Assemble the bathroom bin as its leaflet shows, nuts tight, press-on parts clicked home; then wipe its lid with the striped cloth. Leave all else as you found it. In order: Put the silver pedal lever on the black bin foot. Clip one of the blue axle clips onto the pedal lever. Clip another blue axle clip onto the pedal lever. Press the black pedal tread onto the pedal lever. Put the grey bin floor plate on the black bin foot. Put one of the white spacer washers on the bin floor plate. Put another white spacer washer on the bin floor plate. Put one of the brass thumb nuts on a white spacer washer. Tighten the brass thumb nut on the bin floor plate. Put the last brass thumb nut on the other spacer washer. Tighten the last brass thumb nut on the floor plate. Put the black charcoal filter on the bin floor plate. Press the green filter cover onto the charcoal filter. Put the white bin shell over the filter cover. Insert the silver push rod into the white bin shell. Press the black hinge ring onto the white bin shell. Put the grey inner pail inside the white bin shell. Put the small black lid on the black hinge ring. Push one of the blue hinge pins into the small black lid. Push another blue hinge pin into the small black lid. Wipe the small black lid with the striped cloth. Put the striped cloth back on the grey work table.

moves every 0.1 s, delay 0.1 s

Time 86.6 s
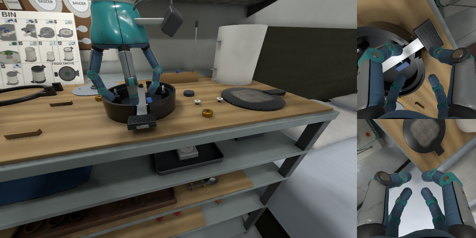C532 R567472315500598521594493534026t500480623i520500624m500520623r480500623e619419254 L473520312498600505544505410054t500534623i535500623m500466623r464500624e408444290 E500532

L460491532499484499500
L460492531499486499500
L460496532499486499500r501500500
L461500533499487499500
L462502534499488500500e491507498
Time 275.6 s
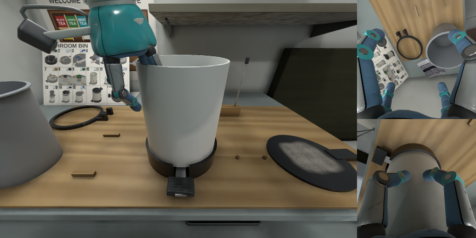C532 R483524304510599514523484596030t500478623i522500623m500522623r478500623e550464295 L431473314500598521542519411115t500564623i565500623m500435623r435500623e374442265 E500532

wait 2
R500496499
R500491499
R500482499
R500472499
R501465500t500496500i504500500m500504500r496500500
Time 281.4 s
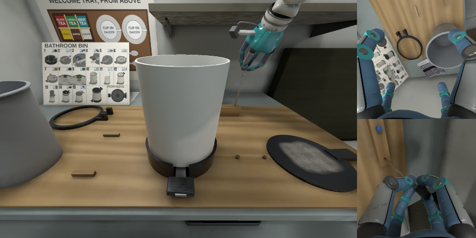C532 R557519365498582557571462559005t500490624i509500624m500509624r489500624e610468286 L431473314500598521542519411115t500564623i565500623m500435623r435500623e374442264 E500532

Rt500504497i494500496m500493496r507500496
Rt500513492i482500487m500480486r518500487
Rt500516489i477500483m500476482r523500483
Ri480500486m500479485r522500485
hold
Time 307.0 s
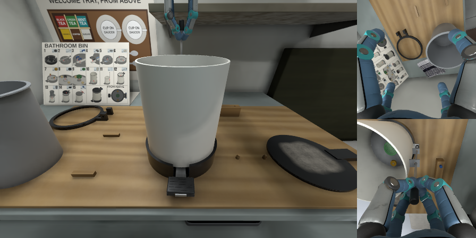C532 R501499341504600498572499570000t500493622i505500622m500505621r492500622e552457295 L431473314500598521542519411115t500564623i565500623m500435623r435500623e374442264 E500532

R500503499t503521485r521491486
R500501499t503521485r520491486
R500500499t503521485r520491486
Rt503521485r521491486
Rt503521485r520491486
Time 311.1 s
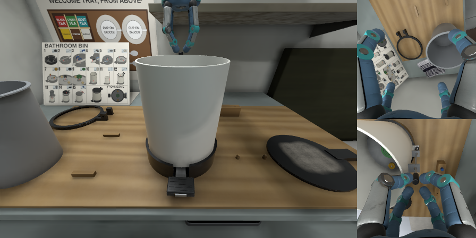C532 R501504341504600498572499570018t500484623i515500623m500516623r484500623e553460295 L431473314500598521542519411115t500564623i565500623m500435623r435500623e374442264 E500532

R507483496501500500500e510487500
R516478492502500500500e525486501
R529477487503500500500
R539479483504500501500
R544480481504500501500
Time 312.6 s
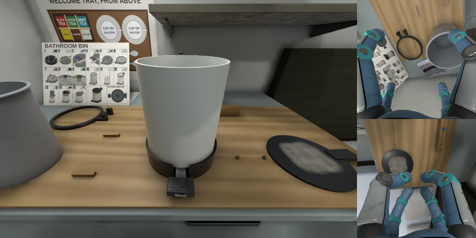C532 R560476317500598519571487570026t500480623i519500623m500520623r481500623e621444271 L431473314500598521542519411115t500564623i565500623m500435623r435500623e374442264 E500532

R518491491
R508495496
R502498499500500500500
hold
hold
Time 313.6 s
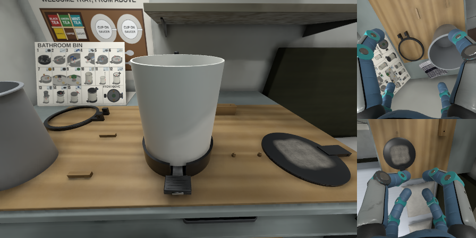C532 R567473314500598521571485569029t500479623i521500623m500522623r479500623e625444267 L432473314500598521542519411115t500564623i565500623m500435623r435500623e374442264 E500532

R501498498 B481498440
R501500500 B479497428
L501500500 B478496418
L502499500 B477495413
R500498499 B478493410
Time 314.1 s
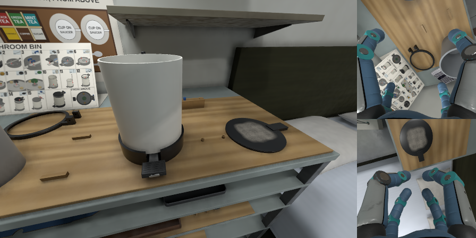C532 R567473314500598521570485569029t500479623i521500623m500522623r479500623e625444267 L432474314500598521542519411115t500564623i565500623m500435623r435500623e374442265 E500532

B480491410
B483490417
B487488427
B492486443
L499499500 B497485460
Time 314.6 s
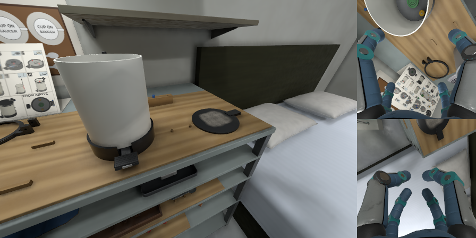C532 R567473314500598521570485569029t500479623i521500623m500522623r479500623e625444267 L432473314500598521542519411115t500564623i565500623m500435623r435500623e374442265 E500532

R499499501
L499499500
R498499500 L498499499
hold
hold
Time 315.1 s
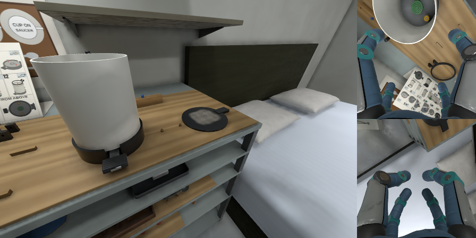C532 R567473314500598521571485569029t500479623i521500623m500522623r479500623e625444267 L432473314500598521542519411115t500564623i565500623m500435623r435500623e374442265 E500532

hold
hold
L500499499
hold
Rt500502500i498500500m500499500r501500500 B500500500
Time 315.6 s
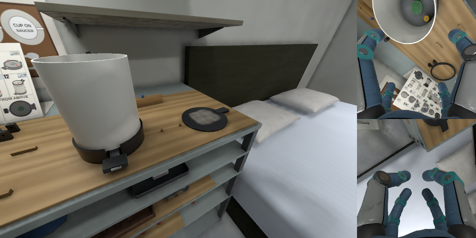C532 R567473314500598521570485569029t500479623i521500623m500522623r479500623e625444267 L432473314500598521542519411115t500564623i565500623m500435623r435500623e374442265 E500532

Rt500502499i497500499m500498499r502500499 L496502500500499500500
Rt500508496i488500495m500488495r511500495 L490507499500497500500
Rt500503500i497500500m500496500r503500500 L479516500499495499500
Rt500505498i493500497m500493497r507500497 L469526501498492499500
R499499500t500497502i504500503m500504503r495500503 L463532501497490499500
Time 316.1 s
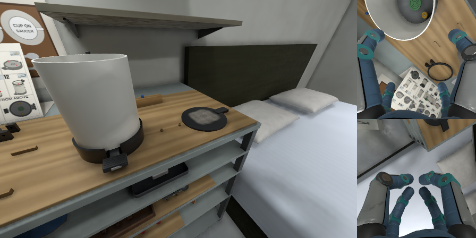C532 R567473314500598521570485569017t500485622i514500621m500515621r485500621e625444267 L423481314500598520549517415115t500564623i565500623m500435623r435500623e369446260 E500532

Rt500502499i497500499m500497499r503500499 L461533500498490499500
Rt500497502i504500502m500504502r496500502 L460534500498490499500
Rt500502499i496500498m500496498r504500498 L459534501497490499500
Rt500498502i503500502m500503502r498500502 L459535501497489499500
Rt500499501 L459535501498489499500
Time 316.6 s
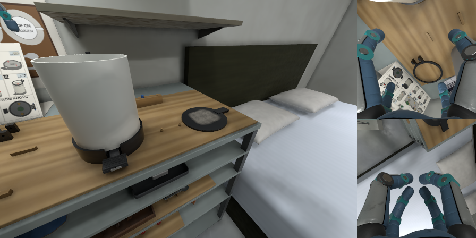C532 R567473314500598521570485569017t500484622i514500622m500514621r486500621e625444267 L401500315498599514565512425115t500564623i565500623m500435623r435500623e360452248 E500532

Rm500503502r497500502 L460535501498490499500
Ri502500500 L460534501498490499500
L460534501497489499500
L460534501498489499500e497506495
L459535501498490499500e498505497
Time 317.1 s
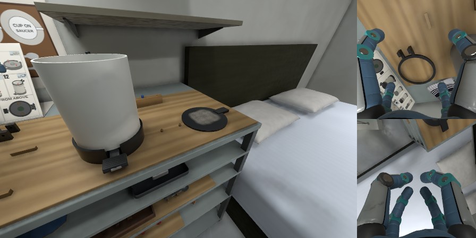C532 R567473314500598521570485569021t500483623i517500623m500517623r483500623e625444267 L379520315498600509579507440115t500564623i565500623m500435623r435500623e357457242 E500532

L460534501498490499500e498510500
L461535502497490499500e499515504
R500499499 L461535502498490499500e500515507
L460535502498490499500
L459535501498489499500
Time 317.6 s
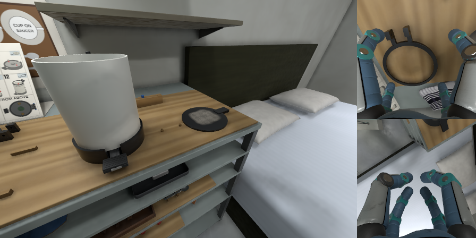C532 R567473314500598521570485569021t500483623i517500623m500517623r483500623e625444267 L357540316499600504590503456115t500564623i565500623m500435623r435500623e357464245 E500532

L462534500498490499500
L463532500498490500500
L470526501498492500500
L481517501499495500500
L490507500500498500500
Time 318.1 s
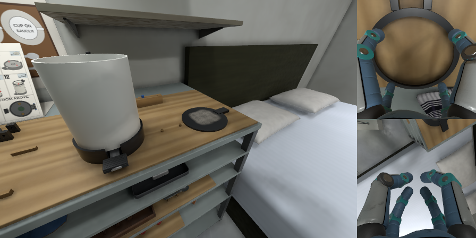C532 R567473314500598521570485569021t500483623i517500623m500517623r483500623e625444267 L339556316500600500595500470115t500564623i565500623m500435623r435500623e359475252 E500532

L496501499500499500500
hold
hold
L500503499
L498508499
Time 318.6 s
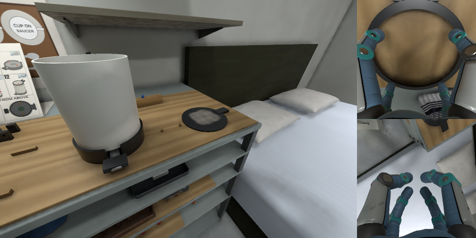C532 R567473314500598521571485569021t500483623i517500623m500517623r483500623e625444267 L338557316500600500596500471115t500564623i565500623m500435623r435500623e360477253 E500532

L498512498
L498514498
L498511499
L500507500t500504500i504500500m500497500r496500500
Lt500508500i508500500m500492500r492500500
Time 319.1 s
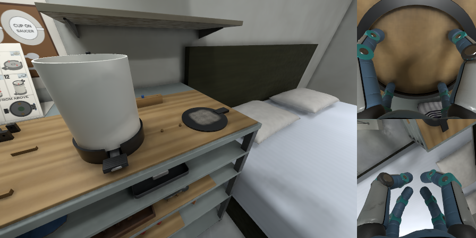C532 R567473314500598521570485569021t500483623i517500623m500517623r483500623e625444267 L337564316500600500596500471117t500566623i566500623m500434623r434500623e361481254 E500532

hold
hold
hold
L500499499
Lt500502500
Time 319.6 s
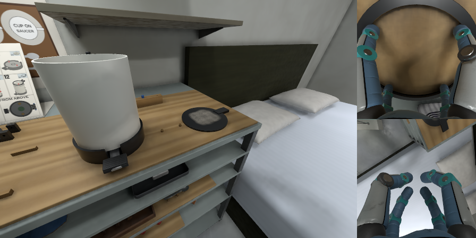C532 R567473314500598521570485569021t500483623i517500623m500517623r483500623e625444267 L337564316500600500596500471126t500571623i572500624m500428624r428500624e361481254 E500532

Li502500499r499500499
Lr498500499
Lm500499499
Lt500502499
L500498499m500498499
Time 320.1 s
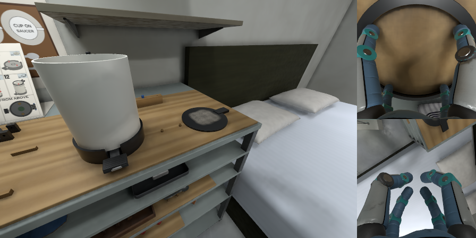C532 R567473314500598521570485569021t500483623i517500623m500517623r483500623e625444267 L337564316500600500596500471126t500572624i572500623m500428623r428500623e361481254 E500532

L500494499t500503499m500499500
L501487500i503500499
L507477501500497500500
L515468503500493500500m500498499
L525461506500490500500r497500499
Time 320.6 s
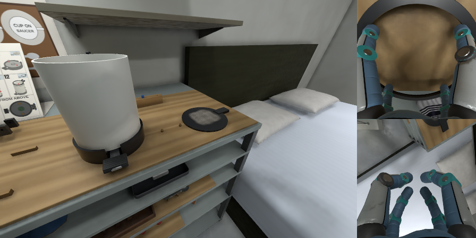C532 R567473314500598521570485569021t500483623i517500623m500517623r483500623e625444267 L341555317500600500597500476126t500572624i572500624m500429624r428500623e359475252 E500532

L532458508500487500500
L535457508500485500500t500503498m500497499
L536457508500484500500i504500499
L537457509500484500500
L536458508500484500500
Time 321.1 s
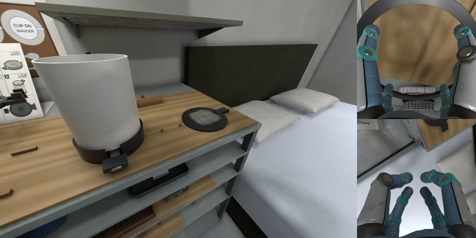C532 R567473314500598521570485569021t500483623i517500623m500517623r483500623e625444267 L359533322499600500600501503126t500572623i572500624m500428624r428500624e359464251 E500532

L537458508500484500500i504500498r496500499e506483507
L537458506500484499500t500504499m500496499
L539460502500483499500i504500497m500496498
L541462498500482500500r496500498
L542463494499482500500i505500497
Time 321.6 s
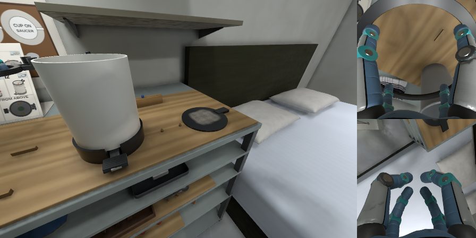C532 R567473314500598521570485569021t500483623i517500623m500517623r483500623e625444267 L380512325500600500594500534126t500572624i572500623m500428624r428500624e362456255 E500532

L543464492500482499500t500504498r496500497
L543465491500481499500m500495498
L543466491500481500500
L545471493500481500500r495500498
L546480496499481500500m500494497e515489517
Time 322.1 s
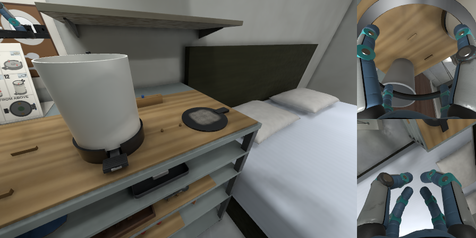C532 R567473314500598521570485569021t500483623i517500623m500517623r483500623e625444267 L404494321500600500577500564126t500572623i572500623m500428624r428500623e367450260 E500532

L549493500499481499500i506500498e519492522
L551504503500482499500
L552511505500482500500
R500498499 L552513505500481500500m500493497r494500498
L551514505500481500500
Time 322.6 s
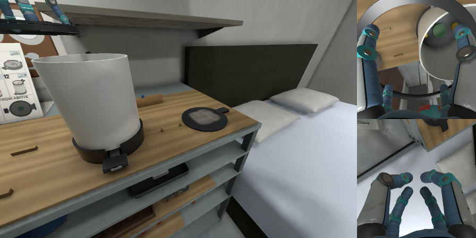C532 R567473314500598521570485569021t500483623i517500623m500517623r483500623e625444267 L432496323500600499550501587126t500572623i572500623m500429623r428500623e380449274 E500532

L548512505500483499500t500505498r494500497
L536509503500488499500
L522505502501492500500i507500497m500492497
L509501500501496500500
L503499499r493500497
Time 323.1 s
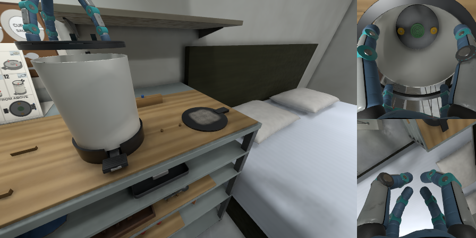C532 R567473314500598521570485569021t500483623i517500623m500517623r483500623e625444267 L448501325500600499531501595126t500572623i572500624m500428624r428500623e390450282 E500532

Lm500492496
hold
Lm500491496
L499499499t500505497m500491496
L499501499i508500496
L500503499501499501500m500491495
L500505499r492500497
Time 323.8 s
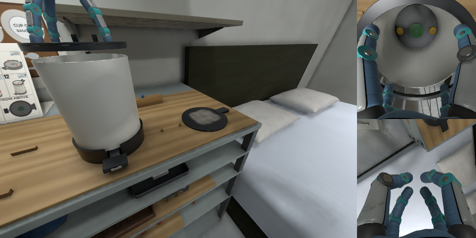C532 R567473314500598521570485569021t500483623i517500623m500517623r483500623e625444267 L448502325501600499531501595126t500572623i572500624m500428624r428500623e390451283 E500532

L500506500t500506498m500490495
L500506500500499500500r492500496
L500506499
L500505499
L500503499i509500496
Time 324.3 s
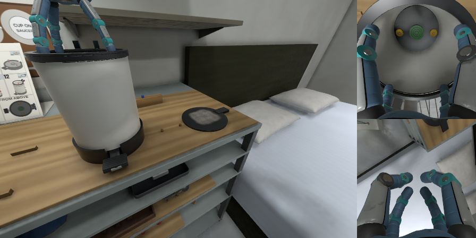C532 R567473314500598521570485569021t500483623i517500623m500517623r483500623e625444267 L448506325500600500530500596126t500572623i572500623m500428623r428500623e390452283 E500532

L500501499t500505498m500489495r491500496
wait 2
Lt500498500i501500498m500498498r499500498
Lt500496500i497500499m500503499r503500499
Lt500495500i496500500m500504500r504500500
Lt500496500i496500501r504500501
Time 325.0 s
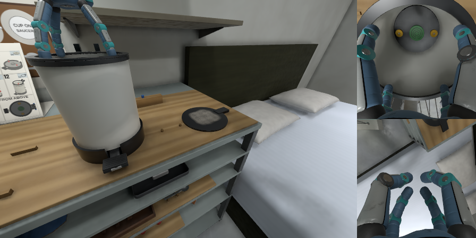C532 R567473314500598521570485569021t500483623i517500623m500517623r483500623e625444267 L448507325500600500530500595124t500568623i569500623m500431623r431500623e390453283 E500532

Lt500484503i475500504m500525504r525500504
Lt500499500i497500500m500503500r503500500
Lt500490502i483500502m500517502r517500502
Lt500506498i509500497m500491497r491500497
hold
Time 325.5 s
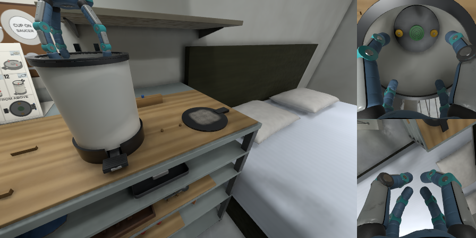C532 R567473314500598521570485569021t500483623i517500623m500517623r483500623e625444267 L448507325500600500530500596100t500559625i555500626m500445625r445500626e390453283 E500532

Lm500489498
Lr495500499
hold
hold
Li501500500
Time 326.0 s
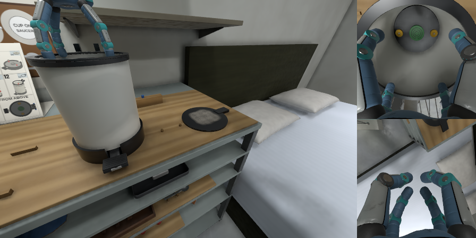C532 R567473314500598521570485569021t500483623i517500623m500517623r483500623e625444267 L448507325500600500530500596118t500565623i565500623m500434623r435500623e390453283 E500532

L500497499
L500493499
L500488498
L500485498
L500486499
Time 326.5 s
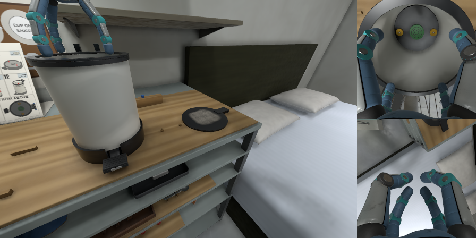C532 R567473314500598521570485569021t500483623i517500623m500517623r483500623e625444267 L448503325500600500530500595118t500566623i566500623m500434623r434500623e390451283 E500532

L500491500
L500496499
hold
hold
Lt500501500r499500500
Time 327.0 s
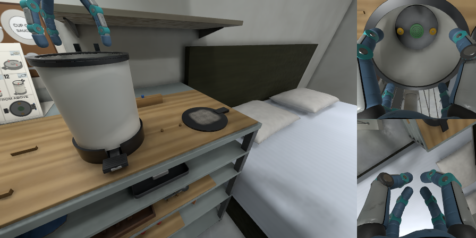C532 R567473314500598521570485569021t500483623i517500623m500517623r483500623e625444267 L448501325500600500530500595118t500566623i566500623m500434623r434500623e390450282 E500532

Lt500507498i507500498m500493498r493500498
Lt500521492i521500492m500480492r479500492
Lt500531483i532500483m500468482r468500483
Lt500530479i531500478m500469478r469500478
Lt500519484
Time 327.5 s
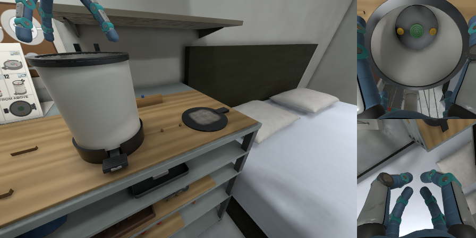C532 R567473314500598521570485569021t500483623i517500623m500517623r483500623e625444267 L448501325500600500530500596126t500597608i596500608m500404609r404500609e390450282 E500532

Li509500490m500490490r491500490
hold
hold
Lt500498502i499500501m500505504r501500501
Lt500488510i490500509m500512511r510500509
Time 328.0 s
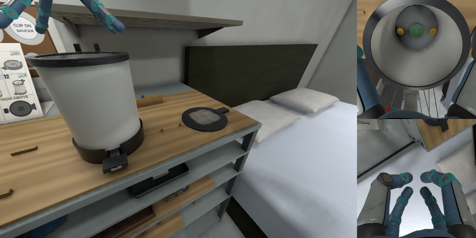C532 R567473314500598521570485569021t500483623i517500623m500517623r483500623e625444267 L448501325500600500530500596126t500604600i602500602m500397602r398500602e390450282 E500532

Lt500489509i490500508m500510508r510500508
Lt500495503i494500504m500504502r506500504
Lt500503495i500500499m500499498r500500499
Lt500501497i502500497r498500497
Lt500494503i514500486m500486486r486500486
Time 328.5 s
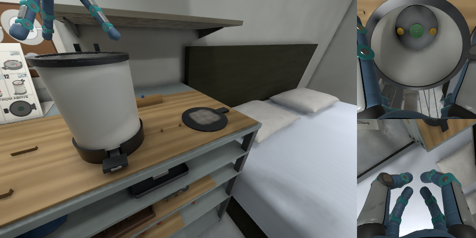C532 R567473314500598521570485569021t500483623i517500623m500517623r483500623e625444267 L448501325500600500530500596126t500592610i590500614m500410614r410500614e390450282 E500532

hold
Lt500495504
Lt500496503r493500492
Lt500496503
Li499500501m500502502r501500501
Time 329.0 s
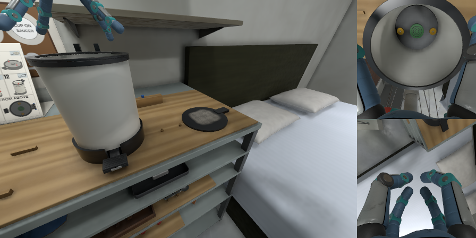C532 R567473314500598521570485569021t500483623i517500623m500517623r483500623e625444267 L448501325500600500530500596126t500584616i602500603m500398602r398500603e390450282 E500532

Lt500485506i486500512m500514513r514500512
Lt500499501i497500503m500504504r503500503
Lt500503499i496500502m500505503r504500502
Li501500498m500502500r499500498
Lm500500499r499500498
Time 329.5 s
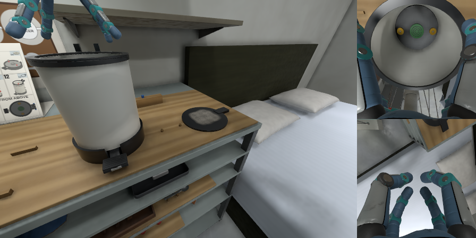C532 R567473314500598521570485569021t500483623i517500623m500517623r483500623e625444267 L448501325500600500530500596126t500582618i591500613m500409613r409500613e390450282 E500532

Li502500497m500498497r498500497
Li505500495m500496496r495500495
Li515500486m500496496r485500486
Lt500499500i513500487m500493493r487500487
Lt500483507i493500506m500504503r507500506
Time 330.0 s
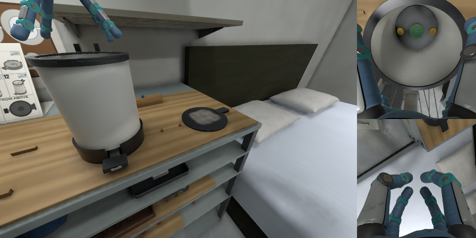C532 R567473314500598521570485569021t500483623i517500623m500517623r483500623e625444267 L448501325500600500530500596126t500583617i600500605m500410614r400500605e390450282 E500532

Lt500501500i499500500m500488488r501500500
Lt500504498i494500504m500497496r506500504
Lt500508496i499500499m500498497r501500499
Li500500499m500500499r500500499
Li502500496m500498497r498500496
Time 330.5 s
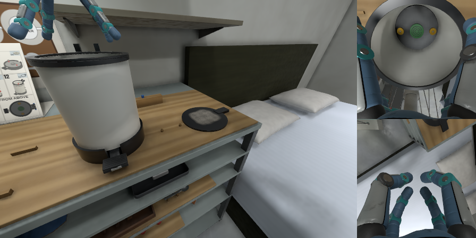C532 R567473314500598521570485569021t500483623i517500623m500517623r483500623e625444267 L448501325500600500530500596126t500582617i590500614m500410614r410500614e390450282 E500532

Lm500497496r497500496
Li515500485m500497496r485500485
Lt500499500i514500487m500494494r486500487
Lt500484506i494500504m500504503r506500504
Lt500467509i471500519m500526513r529500519
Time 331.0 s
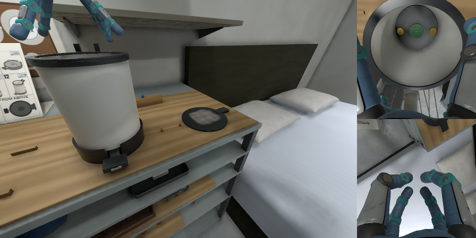C532 R567473314500598521570485569021t500483623i517500623m500517623r483500623e625444267 L448501325500600500530500596126t500578619i598500607m500410614r402500607e390450282 E500532

Lt500459506i454500522m500543516r546500522
Lt500516494i504500496m500485488r496500496
Lt500531491i510500493m500480486r490500493
Lt500527493i509500495m500488493r491500495
Lt500510495i502500498m500499498r498500498
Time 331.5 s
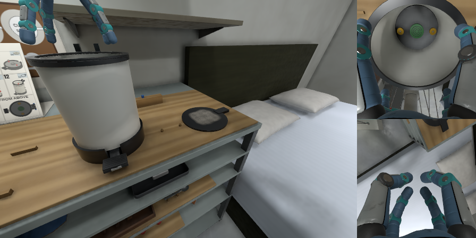C532 R567473314500598521570485569021t500483623i517500623m500517623r483500623e625444267 L448501325500600500530500596126t500579619i582500618m500416617r418500618e390450282 E500532

hold
hold
hold
hold
L500501499
